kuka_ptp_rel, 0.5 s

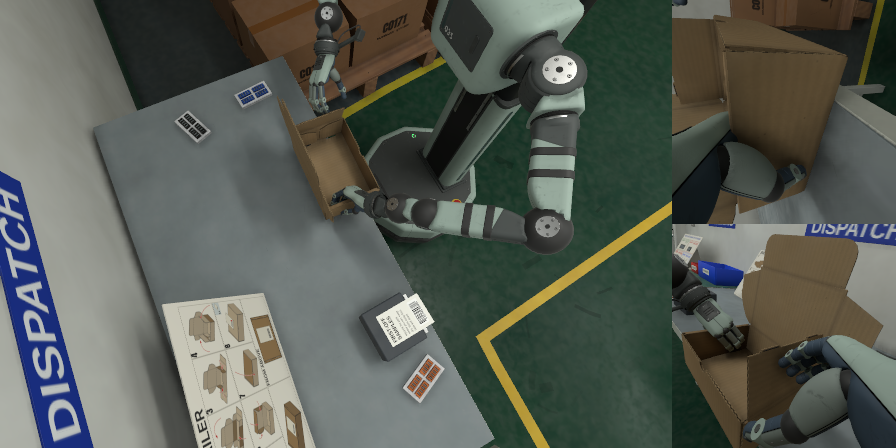R joints 121 51 24 131 -16 9 -50, 404 -74 131, -12 64 -76, 90 40 19, 62, tips 12 2 104, 18 77 105, 3 77 105, -11 77 102. L joints 74 61 79 109 19 4 -156, 499 167 23, 58 -2 -81, 1 100 -2, 3, tips 15 -33 103, 19 -48 104, 4 -49 103, -10 -50 102. Torso joints 721. Base. Camera 691 459 977, -16 -26 -95, -89 45 3

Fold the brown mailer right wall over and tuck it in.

R: PTP_REL {A1 -0.26, A2 -18.04, A3 5.01, A4 -10.05, A5 6.52, A6 -4.25, A7 -16.49}
R: GRIP(62.6)
L: PTP_REL {A1 -0.11, A2 -0.08, A3 -0.04, A4 -0.15, A5 -0.12, A6 -0.05, A7 -0.09}
L: GRIP(0.0)
SET_torso({t1 0.8})
